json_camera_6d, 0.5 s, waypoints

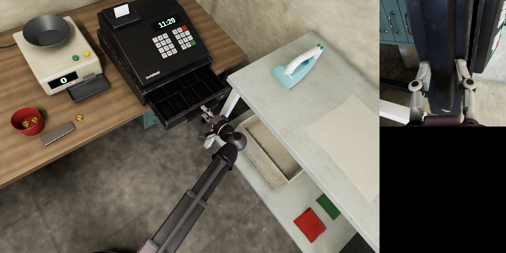R 57 -62 996, -60 -60 53, -4 -64 -77, 28. Camera 1716, 14 -43 -89
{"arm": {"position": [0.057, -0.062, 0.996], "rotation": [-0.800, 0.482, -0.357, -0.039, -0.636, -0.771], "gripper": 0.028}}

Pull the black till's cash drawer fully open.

{"arm": {"position": [0.125, 0.029, 0.963], "rotation": [-0.802, 0.479, -0.356, -0.045, -0.643, -0.765], "gripper": 0.000}}
